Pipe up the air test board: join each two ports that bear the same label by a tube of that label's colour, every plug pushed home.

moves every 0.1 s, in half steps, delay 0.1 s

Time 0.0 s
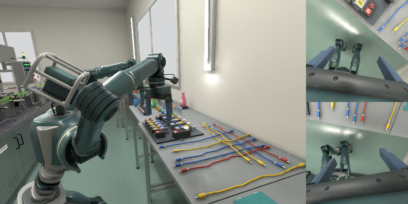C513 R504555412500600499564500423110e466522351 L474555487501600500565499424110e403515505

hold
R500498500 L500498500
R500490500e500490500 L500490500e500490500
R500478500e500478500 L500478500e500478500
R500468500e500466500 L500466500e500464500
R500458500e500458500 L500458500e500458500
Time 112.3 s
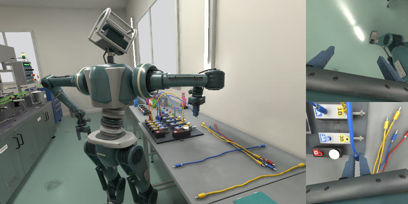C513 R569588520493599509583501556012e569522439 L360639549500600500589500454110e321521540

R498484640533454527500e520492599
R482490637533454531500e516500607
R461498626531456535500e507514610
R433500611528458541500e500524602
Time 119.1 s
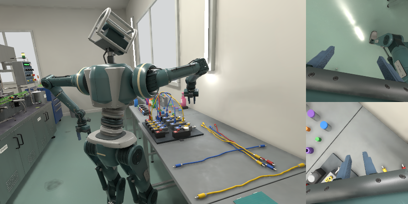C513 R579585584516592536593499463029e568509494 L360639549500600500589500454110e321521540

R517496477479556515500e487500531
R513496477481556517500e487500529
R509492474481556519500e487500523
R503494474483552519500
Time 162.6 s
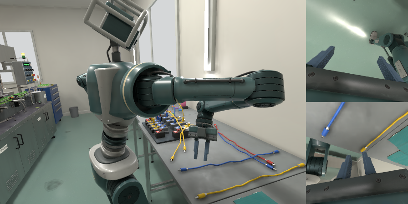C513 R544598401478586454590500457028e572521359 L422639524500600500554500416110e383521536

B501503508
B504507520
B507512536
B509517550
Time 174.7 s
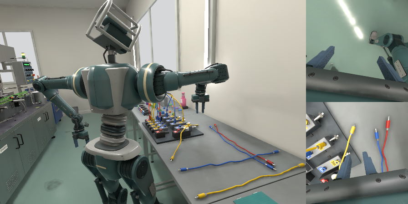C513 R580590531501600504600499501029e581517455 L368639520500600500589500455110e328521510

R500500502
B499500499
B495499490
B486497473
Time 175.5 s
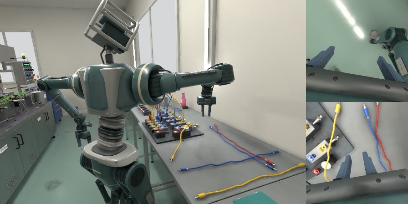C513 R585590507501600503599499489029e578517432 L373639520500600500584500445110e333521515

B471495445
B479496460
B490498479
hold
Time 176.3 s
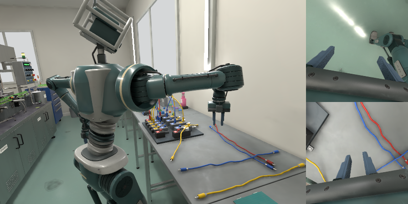C513 R588590471502600503596499472029e568517399 L382639520500600500573500432110e341521521

hold
R483504479494514502500
R464510454488528505500
R449514434482540509500
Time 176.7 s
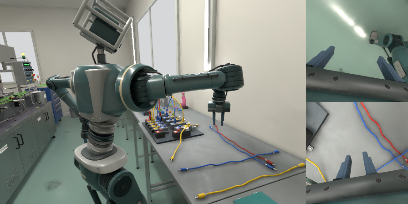C513 R587590470501600502595499469029e568517398 L382639520500600500573500432110e341521521

R439516425477546513500
R435516423475548515500e495502466
R431516421475548519500e493502464
R433516423477548523500e492506460
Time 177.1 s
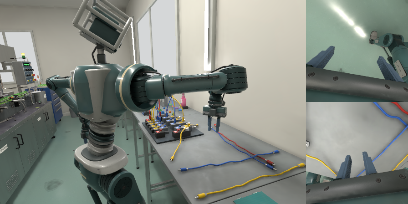C513 R575593455492599488581500441029e567518390 L382639520500600500573500432110e341521522

R433518423477548525500e490512456
R435516427479546527500
R433516429479544531500
R433518433481542535500
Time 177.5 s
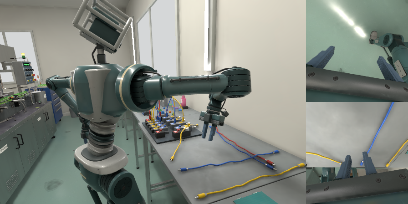C513 R561597439470593479556500417029e565520381 L382639520500600500573500432110e341521521

R433520435484542537500
R435524437486540539500
R436528441488538540500
R448532456491528532500
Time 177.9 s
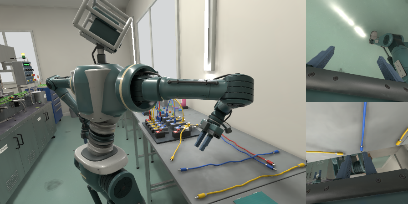C513 R547601425441579482529500404029e561524370 L382639520500600500573500432110e341521521

R461532472495518520500
R479522487498508510500
hold
hold
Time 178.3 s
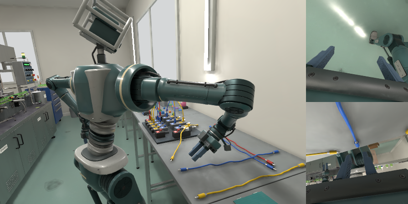C513 R538607419427567489514499401029e559527366 L382639520500600500573500432110e341521521

hold
R488516498500498500500
R476534493500494498500
R464550491500494498500
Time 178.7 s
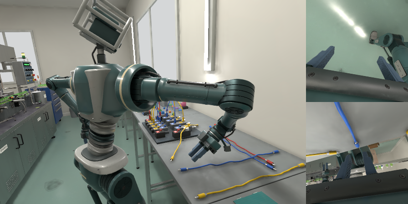C513 R538608419426567489515499401029e559527367 L382639520500600500573500432110e341521521

R458554490502494498500
R464546493
R474532495500498500500
R488518498
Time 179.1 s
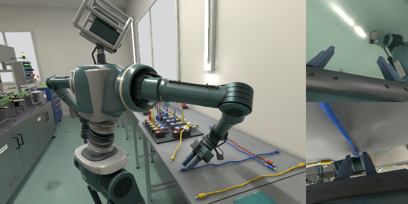C513 R530618417428568486519500402029e560530369 L382639520500600500573500432110e341521521

R496506498
hold
hold
R498504498500500500471
hold
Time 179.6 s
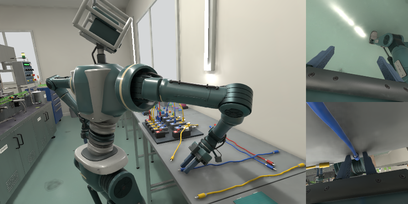C513 R529620416428567486519500402029e561531370 L382639520500600500573500432110e341521521

hold
hold
hold
hold
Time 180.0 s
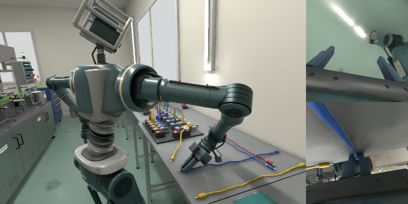C513 R529620416428567486519500402013e561531370 L382639520500600500573500432110e341521521

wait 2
R500472504502500490500
R501438516505498478500
R504418550507496464500
R507418582508494456500
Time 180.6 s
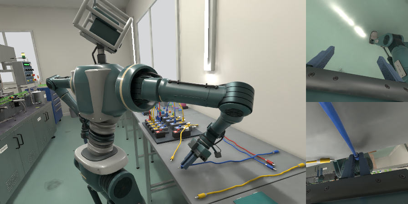C513 R529614418433573487520500402012e558528366 L382639520500600500573500432110e341521521

R512412599508498458500
R516406595507504466500
R523394579505514476500
R527384563503520482500e509462522
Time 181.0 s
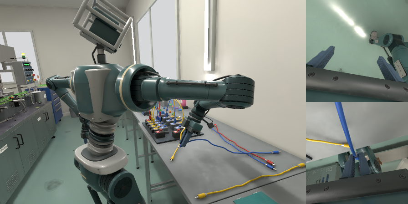C513 R531596436457590490521500402012e561523370 L382639520500600500573500432110e341521521

R530378553503524486500
R534378551501526486500
R540384560499528480500
R543396572499528470500
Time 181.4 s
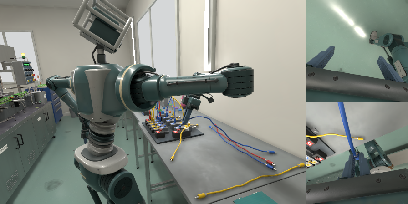C513 R537571448467594498505500400012e562516374 L382639520500600500573500432110e341521521

R538430590498526458500e516438593
R532466603494528452500e511434619
R506508602493540464500
R474538591497550482500
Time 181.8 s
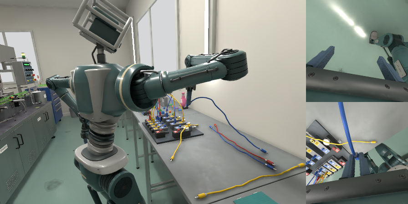C513 R545555466494600500485499401012e565504392 L382639520500600500573500432110e341521521

R445562578498534492500
R429576571498506494500
R421582569498474490500e481512617
R427576569497454484500
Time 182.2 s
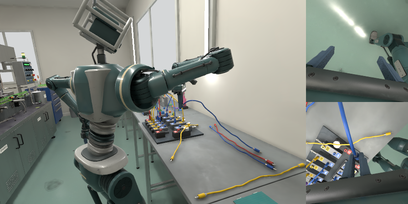C513 R536566483505600498464499407012e565502416 L382639520500600500573500432110e340521521

R437564565497444478500
R445554566497442474500
R453540564501442470500
R457530566505442468500
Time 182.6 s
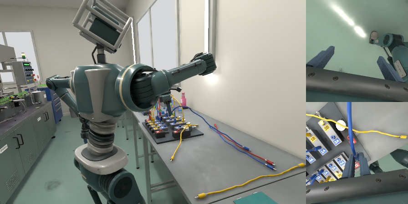C513 R523579497520598499499500400012e557505440 L382639520500600500573500432110e341521521

R463520567509444468500e443494570
R469512571511446468500e443488560
R473506575515446467500
R475506577517448469500
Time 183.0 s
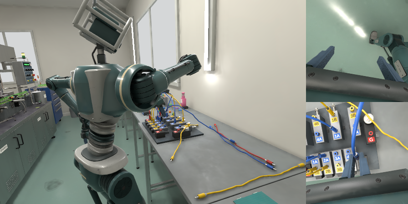C513 R515584511539591516539500408012e545504456 L382639520500600500573500432110e341521521

R483518583521450469500
R491534584523454473500
R501550562517468483500
R509554534e489536516
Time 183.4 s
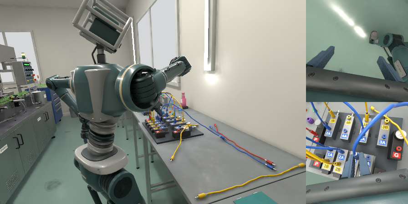C513 R511588528547577544569499428012e536507465 L382639520500600500573500432110e341521521

R509538512502496500500e498522506
Re498504502
hold
hold
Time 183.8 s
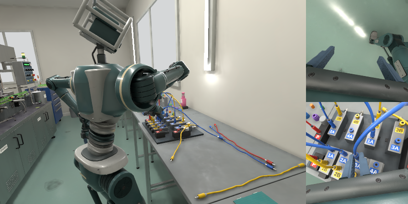C513 R512595533546574550574500433012e535511467 L382639520500600500573500432110e341521521

R500500500
hold
R500502500
R500508500500500498500
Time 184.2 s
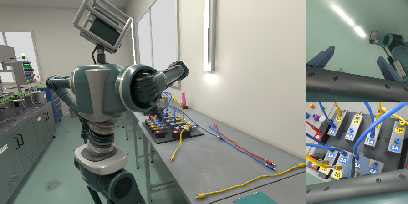C513 R512595533546574550574500433012e535511467 L382639520500600500573500432110e340521521

R502516498
R502516498
R502514498
R502508500
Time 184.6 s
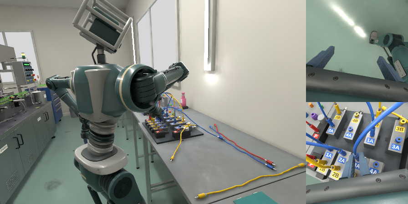C513 R513598533546573550574499433012e534513467 L382639520500600500573500432110e340521521

R502504502
R502506502
R500510500
R498510498
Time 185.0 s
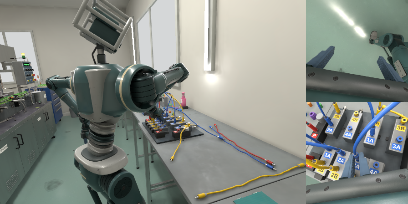C513 R513599533546573550574499433012e534514467 L382639520500600500573500432110e340521521

hold
hold
hold
R500510500
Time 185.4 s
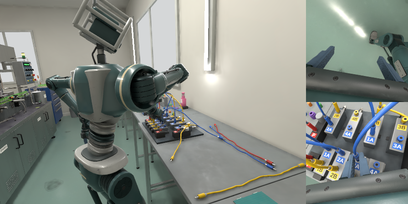C513 R513600533547573550574499433012e534515467 L382639520500600500573500432110e341521521

R498518500
R500526500
R500532500e504534500
R500528500e502528500
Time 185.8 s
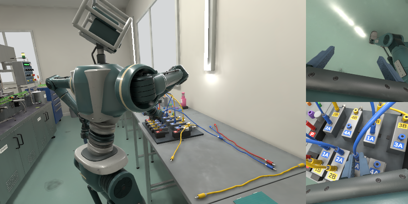C513 R513602533547572551574499432013e534517468 L382639520500600500573500432110e341521521

R500526500e502520500
R500514500e508512494
R500502500e514508491
R500498500
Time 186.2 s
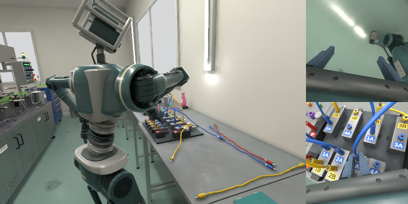C513 R513602533547572551574499432012e535519467 L382639520500600500573500432110e341521521

hold
hold
hold
hold
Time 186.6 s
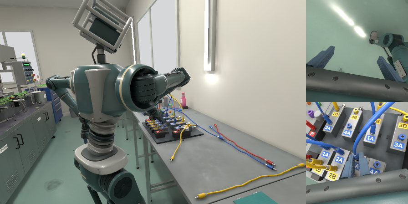C513 R513602533546573550574499433012e536519467 L382639520500600500573500432110e341521521

R500498500500500500511
hold
hold
hold
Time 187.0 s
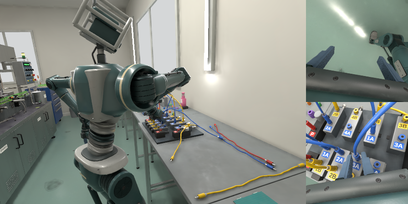C513 R513602533546573550574499433023e536519467 L382639520500600500573500432110e341521521

R494490494
R481464477498498502500
R471446465494490506500
R476446459483474513500e536442463
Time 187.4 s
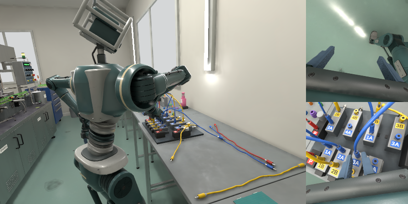C513 R510597530545574550575499434023e537517466 L382639520500600500573500432110e341521521

R490462462471458519503e550444446
R507482468465452521500e553458440
R521498473463450518504e546474444
R535506473461450516500
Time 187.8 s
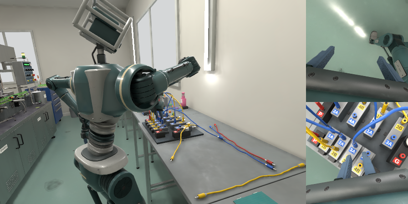C513 R509591522522588542591498458028e545507456 L382639520500600500573500432110e341521521

R551508472461450512500
R571510467460448508500
R590510462460448504500
R608510456460448500500
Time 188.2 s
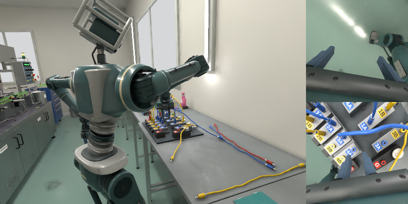C513 R521592516503598520600499492028e553506447 L382639520500600500573500432110e340521521

R622512453458448496500e517520479
R628512451458448494500e506516494
R628510453460448490500e498510508
R624508457463448484500
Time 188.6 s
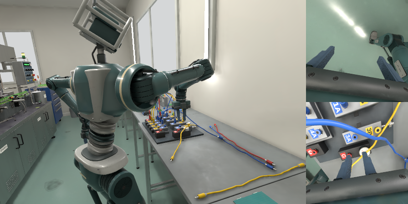C513 R547594506503600491596500529028e557511442 L382639520500600500573500432110e341521521

R622508461463448480500
R620510465463448476500
R617514467467448475500
R619520469469448471500e500534506
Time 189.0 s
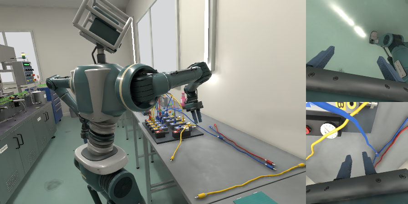C513 R572596498523593470580500561028e555514446 L382639520500600500573500432110e341521522

R609528470473454471500e504544498
R583536477483466477500e506550490
R553534486491478486500e506540488
R522522493496490492500
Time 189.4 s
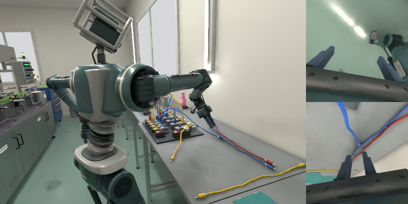C513 R592602493546582465560501580028e556522446 L382639520500600500573500432110e341521521

R506506500
hold
hold
hold
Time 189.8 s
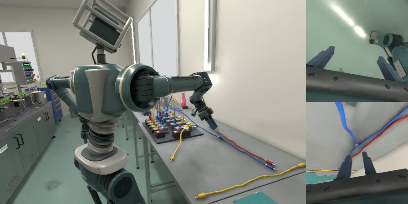C513 R593604492549580466558500582028e556525445 L382639520500600500573500432110e341521521

R510518494500502500500
R520538489500504500500
R529556481500506500500
R533562479500506500500
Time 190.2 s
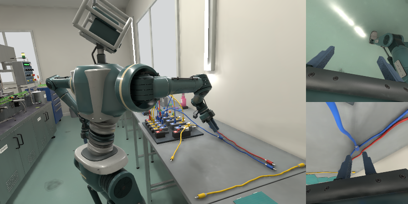C513 R596609491548580465559500581028e556528445 L382639520500600500573500432110e341521521

R527554483
R516538489
R508518494
hold
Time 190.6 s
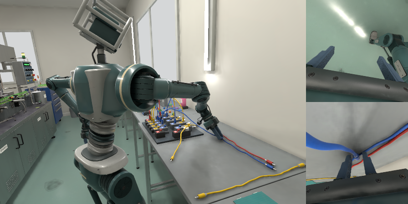C513 R601618488547580464561500579028e554536446 L382639520500600500573500432110e341521521

hold
hold
R500502498500502500472
hold
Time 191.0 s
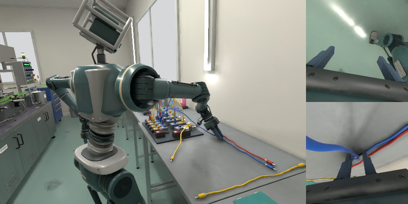C513 R601619488547580464561500579028e554537446 L382639520500600500573500432110e341521521

hold
hold
hold
hold
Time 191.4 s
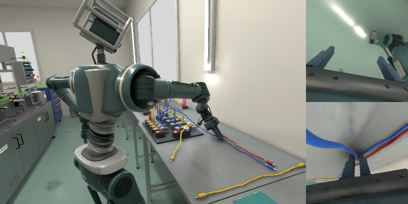C513 R601619487547580463561500579012e554537446 L382639520500600500573500432110e341521521

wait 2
R496468504506500506500
R488438509511500514500
R467426519523500529500e536432455
R441436528530502541500e532442445
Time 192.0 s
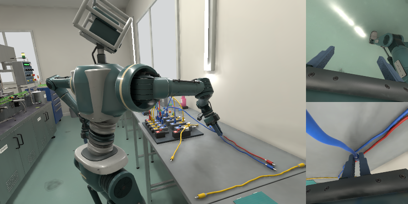C513 R599611489541585468561500579012e557532443 L382639520500600500573500432110e341521521

R420446537536504546500
R406452544538504548500
R394454550538504548500
R388452551538506546500
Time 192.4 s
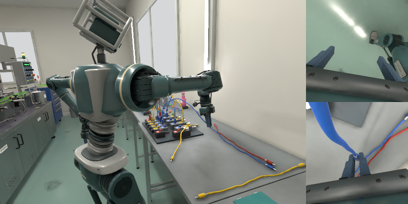C513 R582600496511599492563500578012e563523431 L382639520500600500573500432110e341521522

R390452549538506546500e514500461
R398454548540504546500
R408460546540504546500
R414472542540504546500
